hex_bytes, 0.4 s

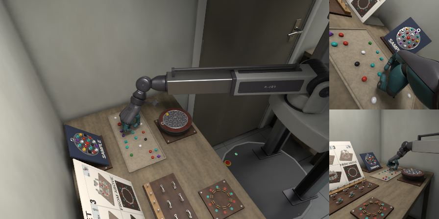R -154 802 695, 1 100 0, -68 1 -73, 1, tips 17 33 104, 18 63 105, 6 36 86, -8 31 78, -18 32 70. Base. Camera 828, 0 69 72, 100 0 0

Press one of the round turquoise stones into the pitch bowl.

7F8822881800800800FBF800800800800800800800800800800800800800800800800800800
